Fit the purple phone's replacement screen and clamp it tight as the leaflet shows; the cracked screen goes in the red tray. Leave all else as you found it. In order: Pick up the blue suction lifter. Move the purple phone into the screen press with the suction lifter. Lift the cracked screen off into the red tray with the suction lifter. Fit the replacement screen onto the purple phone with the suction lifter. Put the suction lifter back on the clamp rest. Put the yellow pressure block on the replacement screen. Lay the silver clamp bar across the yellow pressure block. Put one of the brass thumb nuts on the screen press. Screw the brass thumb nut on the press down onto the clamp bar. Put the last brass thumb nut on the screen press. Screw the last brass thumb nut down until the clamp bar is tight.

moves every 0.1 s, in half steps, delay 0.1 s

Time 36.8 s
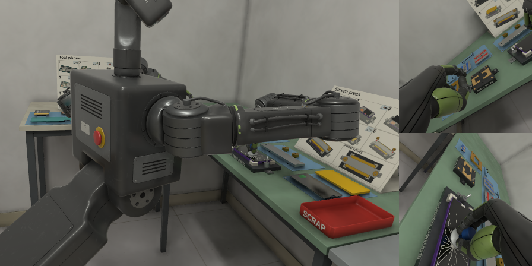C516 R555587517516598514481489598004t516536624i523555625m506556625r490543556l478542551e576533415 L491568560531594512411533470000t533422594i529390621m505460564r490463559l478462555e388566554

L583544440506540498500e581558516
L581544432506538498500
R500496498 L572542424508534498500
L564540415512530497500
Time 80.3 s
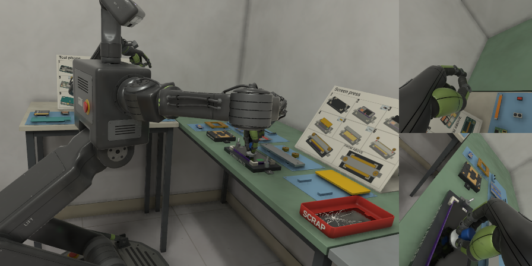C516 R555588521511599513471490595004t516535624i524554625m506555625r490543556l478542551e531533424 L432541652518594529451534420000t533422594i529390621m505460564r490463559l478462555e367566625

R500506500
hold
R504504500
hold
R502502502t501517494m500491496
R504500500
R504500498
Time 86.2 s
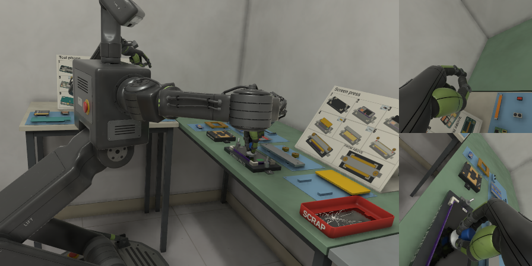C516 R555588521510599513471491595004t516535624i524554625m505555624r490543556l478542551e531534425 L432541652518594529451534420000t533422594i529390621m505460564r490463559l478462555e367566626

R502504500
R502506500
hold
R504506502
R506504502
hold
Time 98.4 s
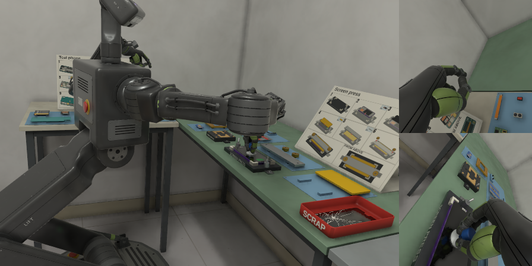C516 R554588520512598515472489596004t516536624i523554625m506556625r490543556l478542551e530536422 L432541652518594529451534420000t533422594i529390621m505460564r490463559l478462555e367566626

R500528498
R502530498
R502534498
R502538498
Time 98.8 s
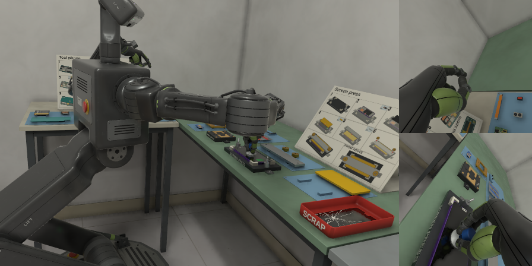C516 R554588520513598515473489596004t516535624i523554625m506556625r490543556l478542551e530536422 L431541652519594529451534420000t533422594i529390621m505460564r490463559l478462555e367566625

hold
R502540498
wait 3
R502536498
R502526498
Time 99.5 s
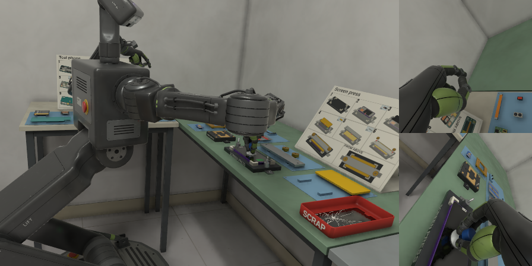C516 R554588520513598515473489596004t516535624i523554625m506555624r490543556l478542551e530536423 L431541652519594529451534420000t533422594i529390621m505460564r490463559l478462555e367565626

R502520498
R502516498
R502512498502500502500
R502510496506500504500
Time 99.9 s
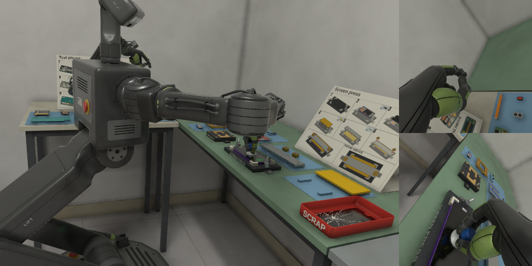C516 R554588520512598515473489595004t516535624i523554625m506555625r490543556l478542551e530536422 L432541652518594529451534420000t533422594i529390621m505460564r490463559l478462555e367565626

R502510496510500506500
R502510494512500505500
R502510494516500507500
R502510494518500507500
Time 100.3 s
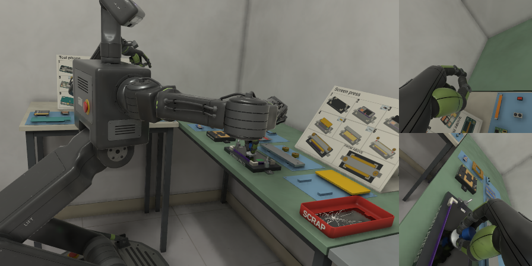C516 R555588519509597523473480594005t515536624i524556626m506558626r490543556l478542551e528538420 L432541652518594529451534420000t533422594i529390621m505460564r490463559l478462555e367566626

R504510494520500507500t502516494i498490495
R504510494522498509500
R504510494524498509500i497489496
R504510496524500509500
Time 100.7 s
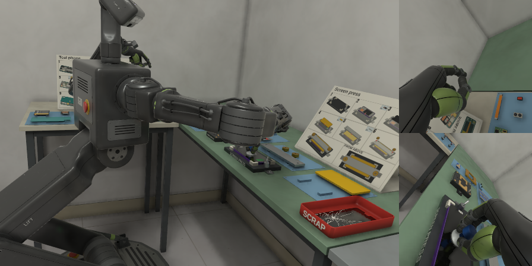C516 R555588518504593535474467591007t515538623i525559626m506563628r490543556l478542551e526541417 L432541652518594529451534420000t533422594i529390621m505460564r490463559l478462555e367566626

R502510498520500507500
hold
R500510502508500504500
hold
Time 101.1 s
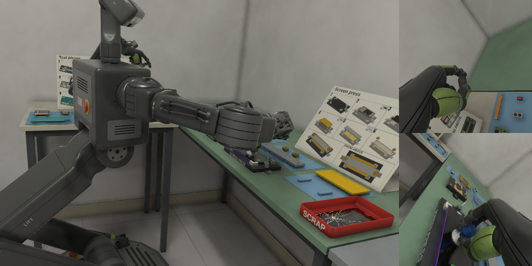C516 R555588518502591541475460589008t514539622i525561627m506565629r490543556l478542551e525542416 L432541652518594529451534420000t533422594i529390621m505460564r490463559l478462555e367566626

hold
R500510504504500502500
R500506504500500500500
R498504506496500496500
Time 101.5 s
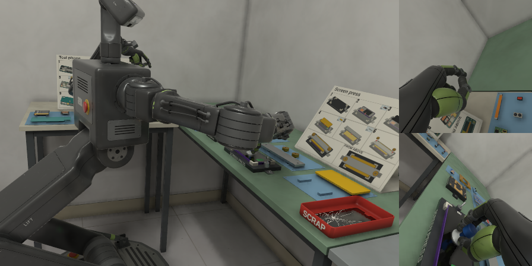C516 R555588518502592540476462589008t514539622i525560627m506564629r490543556l478542551e525542416 L432541652518594529451534420000t533422594i529390621m505460564r490463559l478462555e367566625

R498504510492500494500
R498504510488500495500
R498504510486500495500
R496504510486500493500
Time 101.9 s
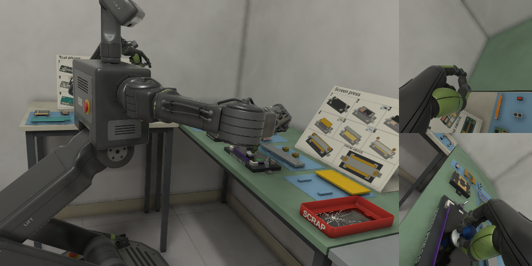C516 R555588519507595529474473593005t514538623i524557626m506560627r490543556l478542551e527540418 L432541652518594529451534420000t533422594i529390621m505460564r490463559l478462555e367566625

R498504510486500493500
R498506510488500495500
R498504508490500494500t502516495i499493497m500490495
R498504506494500496500
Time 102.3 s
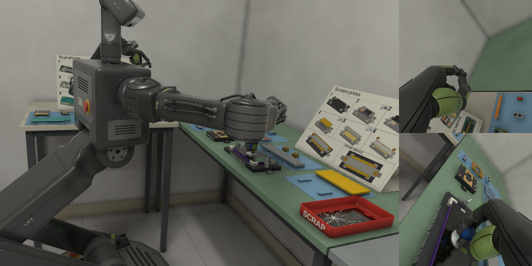C516 R555588520512598519473485595004t515537623i523554625m506557626r490543556l478542551e529538421 L432541652518594529451534420000t533422594i529390621m505460564r490463559l478462555e367565626

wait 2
R500504504t501513496i499497499m500493497
Rt500504499i500499500m500498499
Rt500499500i500501500m500501500
Rt500497500i500503500m500503500
Rt500496500i500505500m500505500
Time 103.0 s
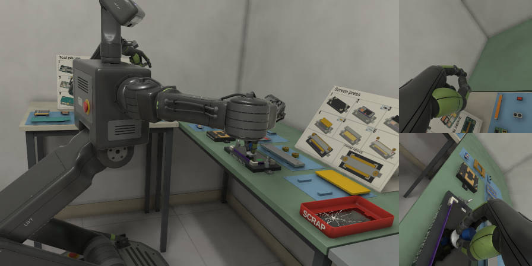C516 R554588520512598518473486595006t515535624i524554625m506558626r490543556l478542551e529538421 L432541652518594529451534420000t533422594i529390621m505460564r490463559l478462555e367566625

Ri500504500
hold
Rt500499500
Rt500499500
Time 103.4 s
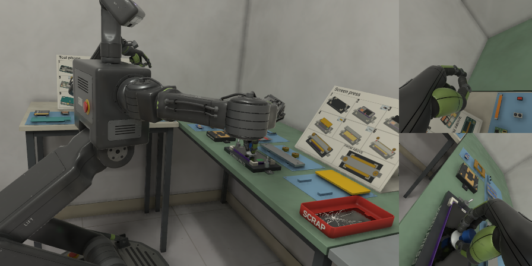C516 R554588520512598518473486595014t515532623i524559625m506563626r490543556l478542551e530538421 L432541652518594529451534420000t533422594i529390621m505460564r490463559l478462555e367566625

hold
Rt500502501i500497501m501493499r500497510l501497508
hold
Rt500503501i500496500m500494499
Rt500499500i500494500m500497500
Rt500502500i500498500m500498500
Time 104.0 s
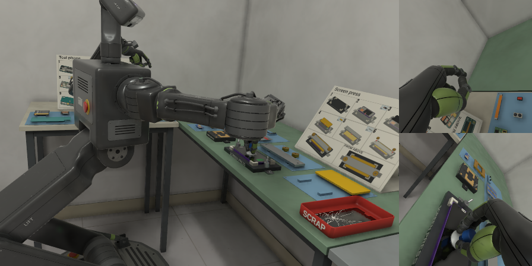C516 R554588520512598518473486595008t515533625i524555625m506557626r490540565l479539559e530538421 L432541652518594529451534420000t533422594i529390621m505460564r490463559l478462555e367566626

Rt501508498i499497499m500495498r500500499
R502506500t502516495i498495497m499493496r500500497l500501498
Rt502520493i498494497m499491495l501500497
Rr500500497l501501497
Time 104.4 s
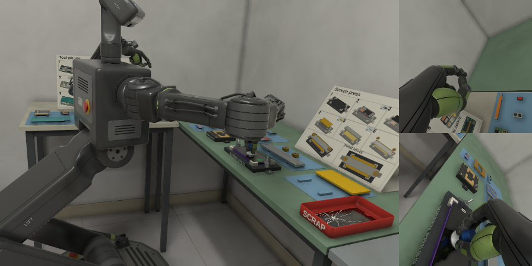C516 R554588520512598518473486595006t515533624i523552625m506557626r490540564l479539558e530538421 L432541652518594529451534420000t533422594i529390621m505460564r490463559l478462555e367566626

Ri498493497m499490495r500500497l501501497
hold
Rm500489495r500500497l500500498
R502506502
Ri499494498r500501497l500500498
R502508502
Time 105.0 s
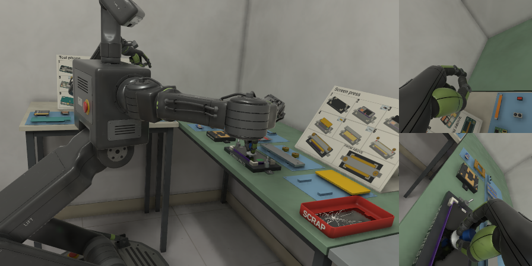C516 R554588520512598518473486595005t515534624i523552625m507556625r490541558l479540553e530538421 L432541652518594529451534420000t533422594i529390621m505460564r490463559l478462555e367566625

R502510502
R502512500504500502500r500501498l500501499
R502512498508498504500
R502512498508498506500
R502512500508500506500
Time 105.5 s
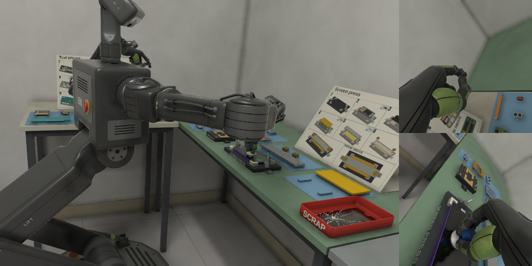C516 R554588520511597521473483595005t515535624i524552625m507557626r490542556l478541551e529539420 L432541652518594529451534420000t533422594i529390621m505460564r490463559l478462555e367566626

R502512500510500506500t501518494m498488494r499501500l500501499
R502514498512500505500
R504512498512500505500
R504512500514500505500
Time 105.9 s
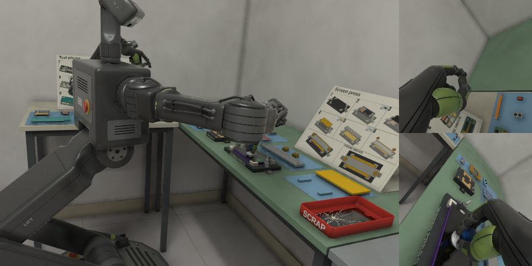C516 R554588519509596526473477594005t513536624i524553625m506559627r490543556l478542551e527540419 L432541652519594529451534420000t533422594i529390621m505460564r490463559l478462555e367566626

R504512500516500505500
R506512500516500505500t504517494i498492496m500487493
R506510500516500505500
R504510500518500505500
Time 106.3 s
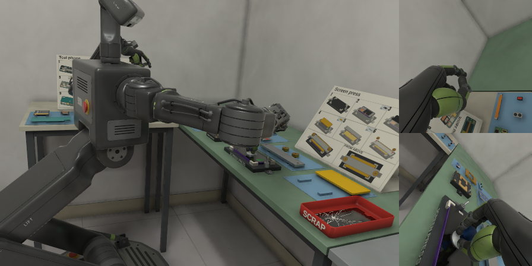C516 R554588519506594533474469592006t513537623i524554625m506562628r490543556l478542551e526541417 L432541652518594529451534420000t533422594i529390621m505460564r490463559l478462555e367565625

R504510500520500507500
R504510500520500507500
R504510502522500507500
R504508502522500507500
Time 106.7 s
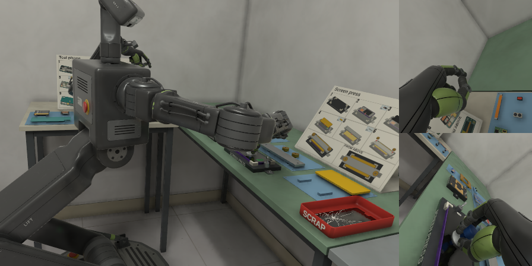C516 R555588518503590543476459588007t513538622i525555625m506566630r490543556l478542551e524543415 L432541652518594529451534420000t533422594i529390621m505460564r490463559l478462555e367565626

R504508504
R504508506510500504500
hold
hold
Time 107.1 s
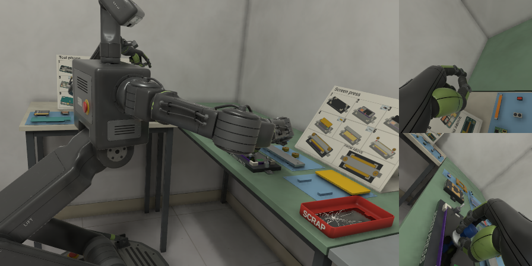C516 R555588517501588547477454586007t513539622i525556625m506568631r490543556l478542551e524544414 L432541652518594529451534420000t533422594i529390621m505460564r490463559l478462555e367565626

hold
R502504510502500500500
R503502512496500496500
R501502514492500494500
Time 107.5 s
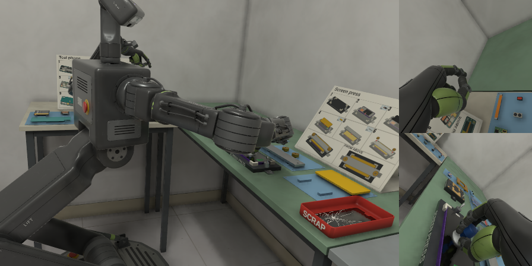C516 R555588518502590544476458587003t514542621i525554625m506566630r490543556l478542551e524543415 L432541652518594529451534420000t533422594i529390621m505460564r490463559l478462555e367565626

R503502514488500493500
R503502514484500493500
R503504516482500493500t502510497i498493498
R503504516482502493500
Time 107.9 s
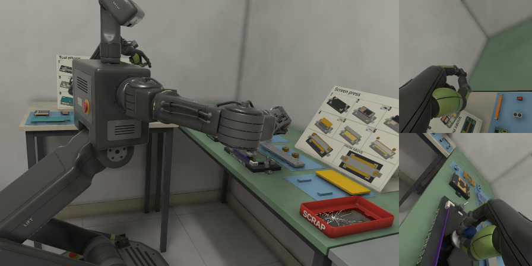C516 R555588519507595532474471592001t515541621i524551624m506562628r490543556l478542551e527541418 L432541652518594529451534420000t533422594i529390621m505460564r490463559l478462555e367565626

R501506516482500491500t501511496i498495498m500486494
R503506514484500493500i498495498m500486494
R503506514486500495500
Rt501514496i499497499m499489495
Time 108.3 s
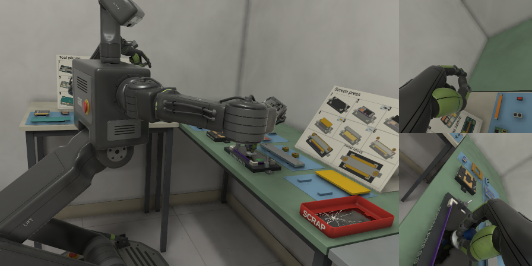C516 R554588520511597520473484595001t515538622i523549624m507558627r490543556l478542551e529539421 L432541652518594529451534420000t533422594i529390621m505460564r490463559l478462555e367565626

hold
R504506504t501513496i499499499m499491495
Rt501514495i499498499m499489495
Rt501515494i499497498
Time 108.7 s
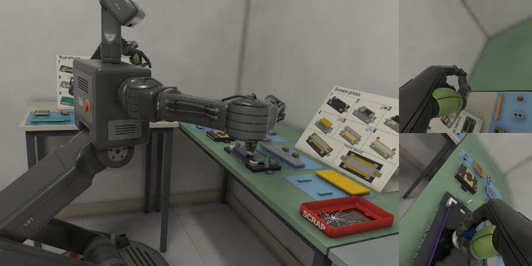C516 R555588521512597519472485595001t515539623i523550624m506560627r490543556l478542551e530539422 L432541652518594529451534420000t533422594i529390621m505460564r490463559l478462555e367566625

Rt501507498i500498500m500494498
Rt500499500i500499500m501500500
Rt500497500i500502500m500502500
Rt500496500i500505500m500504499
Rt500494501i501511501m500505499r500499502l500499501
Ri501513502m500503499r500499504l501498505
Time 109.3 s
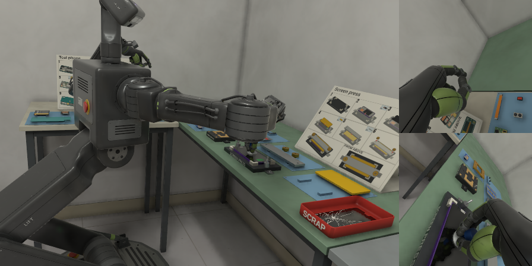C516 R555589521512597519472485595006t515536623i523552623m506563626r490543556l478542551e530539422 L432541652518594529451534420000t533422594i529390621m505460564r490463559l478462555e367566626

Ri500512501m500500499l500499504
Rt499497501i500504501r500499506l501498504
Rm500498500l501499504
Rt499497501i500498500r500499504l501499504
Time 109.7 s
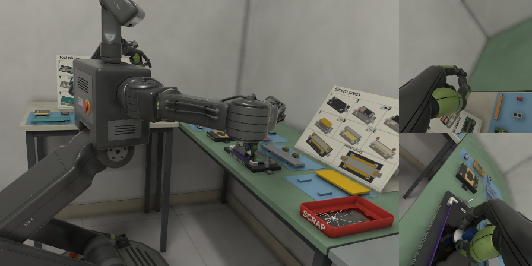C516 R555589521512598519473485595017t515532624i524565626m506564625r490541562l478539556e530539422 L432541652518594529451534420000t533422594i529390621m505460564r490463559l478462555e367566625

Rt500504501i500494500m500495500r500499503
Rt500505500i500494500m500494500
Rt500506500i500494500m500499500
R500504498t500508499i500494500m500499499
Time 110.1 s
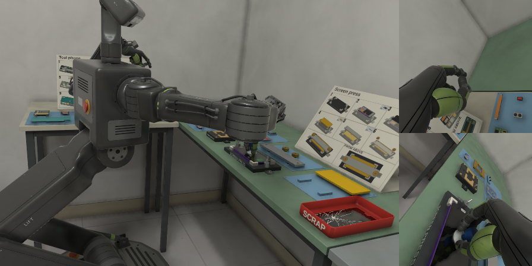C516 R555589521512597519473485595012t515533625i524559626m506562627r490540566l479539559e530539422 L432541652518594529451534420000t533422594i529390621m505460564r490463559l478462555e367565625

R500506498t500502499i500494500
R500506500t500504499i500497500m500497499
Rt501510497i499496498m500494498r500500499
Rt501511497r500501498l500501498
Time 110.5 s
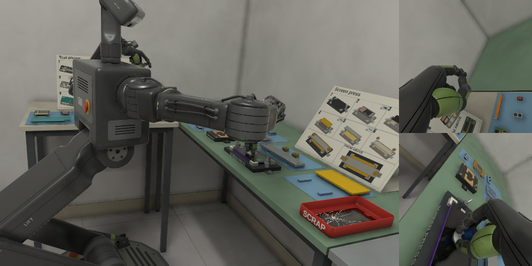C516 R555589521512597519473485595009t514534625i524555626m506562626r490540566l479539559e530539422 L432541652518594529451534420000t533422594i529390621m505460564r490463559l478462555e367566625

R502508500r500500497
Rr500500497l501501498
Rr500501498l501500498
hold
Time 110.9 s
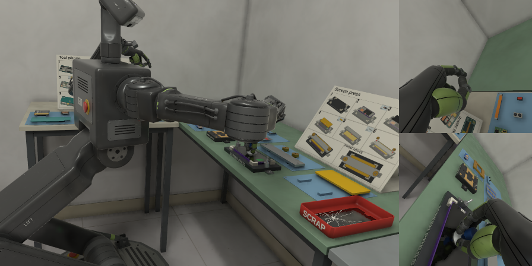C516 R555588521512597519473485595007t514536625i524555625m506562626r490541562l479540556e530539422 L432541652518594529451534420000t533422594i529390621m505460564r490463559l478462555e367566626

hold
R502510500
R502512500
R502514500
R502514498504500502500
R502514498508500504500
R504516498508500504500
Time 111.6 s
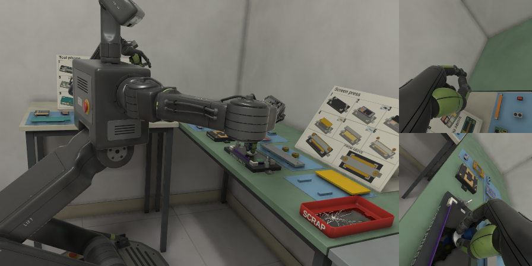C516 R555588521512597521473483595006t514537624i524555625m506562626r490541562l479540556e529540421 L432541652518594529451534420000t533422594i529390621m505460564r490463559l478462555e367566626

R504516498508500506500
R504516498508500506500t502510497i499497499m500493497r500500499
R504516498508500506500
R504516498510500504500t502512496i499496498r500500498l500501498
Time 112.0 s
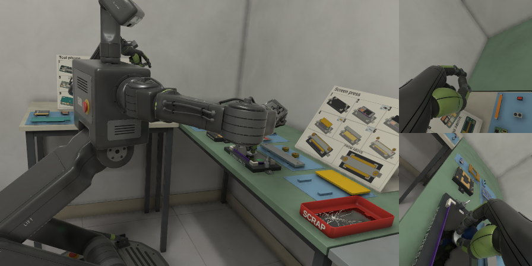C516 R555588520509596527474476593006t514537624i524554625m506563626r490541562l479540556e528541419 L432541652519594529451534420000t533422594i529390621m505460564r490463559l478462555e367566626

R504514498512500505500t502513496i499495498m499491496r500501498
R504514498512498505500
R504514498512498505500t503514495i498494498m499490496r500501498l500500499
R502514498512500505500t503514495m500489495
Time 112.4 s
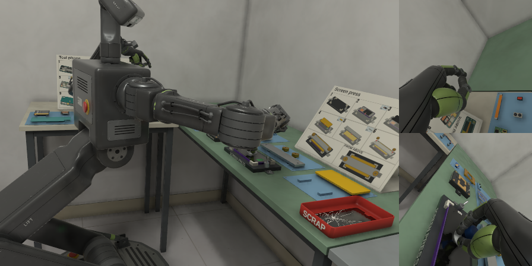C516 R555588520507593535474468591003t514540624i524553625m506564626r490542560l479541554e526542417 L432541652518594529451534420000t533422594i529390621m505460564r490463559l478462555e367565625

R502514498514500505500t502513495i499495498m500488495r500501498l500501498
R502514498514500507500
R504514498514500507500t503514495i499494498m500486495r500501498
R502514498516500507500
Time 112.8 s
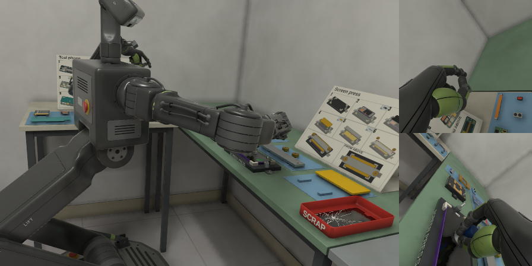C516 R555588519503590544476458587001t514542623i523551624m506565627r490543557l478541552e525544415 L432541652518594529451534420000t533422594i529390621m505460564r490463559l478462555e367565625

R502516500512500505500
hold
hold
R502496502
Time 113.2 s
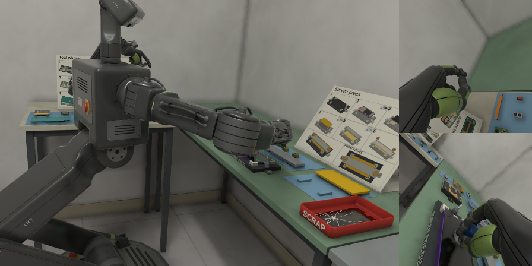C516 R555588519502586551477451584000t514544623i524551624m507565627r490543556l478542552e524545415 L432541652518594529451534420000t533422594i529390621m505460564r490463559l478462555e367565626

R502488502
R508468502500502500500i499496498m499485493l500500499
R514448501496508498500t502507497i499499499m499489495r499500499
R532454502490518494500
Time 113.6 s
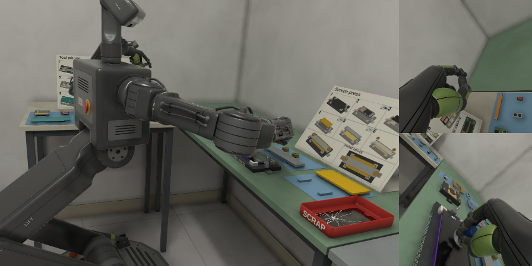C516 R557584519502587550478452585000t515543623i523550624m507564627r490543556l478542551e524543414 L432541652518594529451534420000t533422594i529390621m505460564r490463559l478462555e367565626

R548472506484526493500
R556486507482530493500t502508497
R560490507480530491500t502509497i499498499
R562494507480532493500
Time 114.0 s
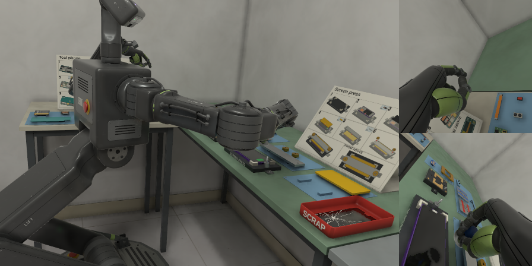C516 R567579520514592537492463593000t515542623i523551624m506563626r489543556l478542551e526541417 L432541652518594529451534420000t533422594i529390621m505460564r490463559l478462555e367565626

R564494507482534493500t502511496i499497499m500488495
R568496507484534495500t502513495i499496498e524478533
R574498506486534495500m499487494e526474539
R580502508488536497500e528480545
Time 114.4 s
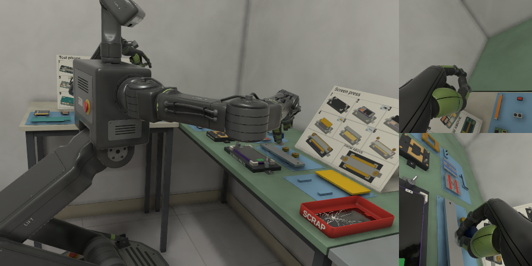C516 R582578521525595520514476596000t514542623i523551624m507563626r489543556l478542551e532536424 L432541652518594529451534420000t533422594i529390621m505460564r490463559l478462555e367566625

R582506506490536500500t503514495
R582512506492536500500
R578522506492534500500
R552544503494522500500
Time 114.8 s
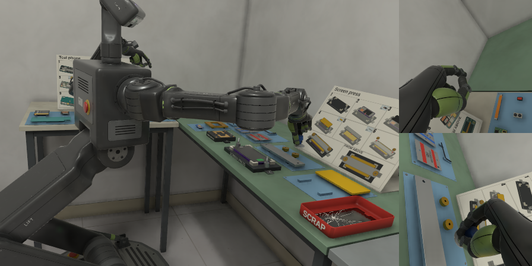C516 R599580522528596506539483591000t515543623i523551623m505563626r489543556l478542551e537534435 L432541652518594529451534420000t533422594i529390621m505460564r490463559l478462555e367565626

R526562501498512500500
R508562498
R500544500t501507497i500498499m500490495
R498530500
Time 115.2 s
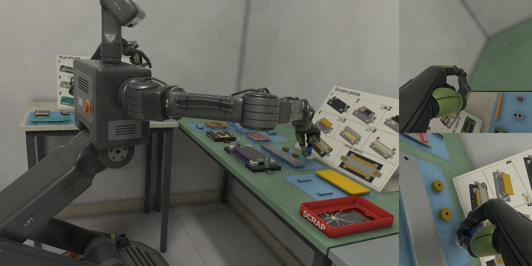C516 R605592522528596502546485587000t515543623i523551624m505563626r489543556l478542551e539538438 L432541652518594529450534420000t533422594i529390621m505460564r490463559l478462555e367565626

R498518500i500498500e502502504
Rm501490496e502496504
Rt502510497i499498500m500489496
R500510498t502512496i499497499
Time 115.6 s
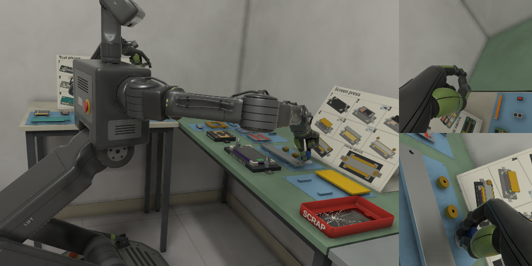C516 R605594522529596503546484587000t514542623i523550624m506563626r489543556l478542551e539538438 L432541652518594529451534420000t533422594i529390621m505460564r490463559l478462555e367566625

Rt502514495i499496498m500488495
hold
R500506498
R500504498
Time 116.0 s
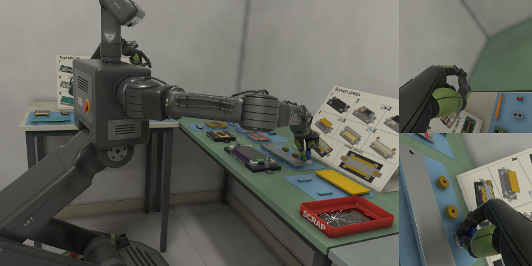C516 R605594522529596503546484587000t514542623i523550623m506563626r489543556l478542551e539538438 L432541652518594529451534420000t533422594i529390621m505460564r490463559l478462555e367566625

hold
hold
R500500500500500500500
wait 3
Rt502508497i499498499m500492497
Rt500501500i500499500m500499500
Rt500498500i500502500m500502500
Rt500496500i500504500m500504500
Rt500491500i501511501m500507499r500499501l500499501
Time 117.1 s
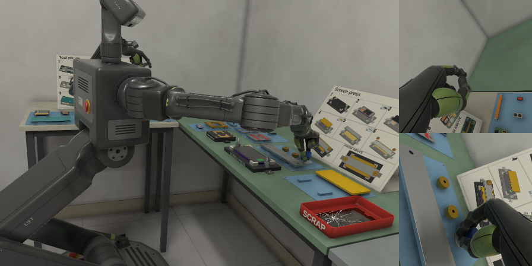C516 R605594522528596503546484587003t514540623i523551623m506566627r489543556l478542551e539538438 L432541652518594529451534420000t533422594i529390621m505460564r490463559l478462555e367566625

Rt501482501i502523502m500513499r500499502
Rt501484501i501519501m500507499r500498506l500499504
Rt501489501i500511501m500502500r500499504l501499503
Rt501495500l501499506
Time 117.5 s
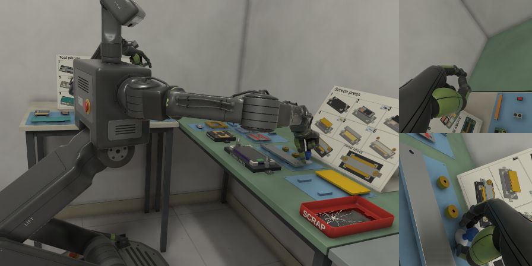C516 R605594522529596503546484587035t515524624i524573625m507575626r490541561l478540554e539538438 L432541652518594529451534420000t533422594i529390621m505460564r490463559l478462555e367566625

R500498498t501496500r501498503
Rt501496500m500499499r501498503l501500504
Rr500499503
R500496500
R500488498r500501501
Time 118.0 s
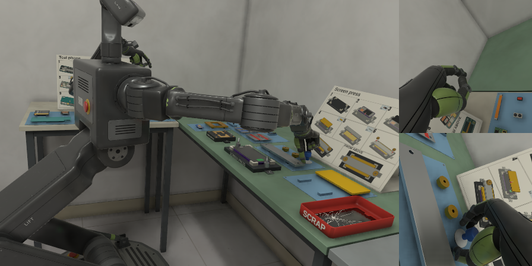C516 R605594522528596502546484587038t515520624i524573626m506573625r490539564l479539559e539538438 L432541652518594529451534420000t533422594i529390621m505460564r490463559l478462555e367566625

R498470498t500490500i500510500m500510500r500501501
R498444498t500479500i500522500m500522500r500501501
R503430488500504502500t500479500i500522500m500522500r500500501
R512438461504516502500
